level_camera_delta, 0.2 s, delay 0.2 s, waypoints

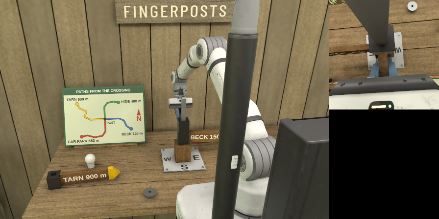R 80 571 1152, 4 90 -43, -100 0 -10, 18. Base. Camera 752, 0 40 92, 100 0 0

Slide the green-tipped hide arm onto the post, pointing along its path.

R501501499500499499532 B500500501
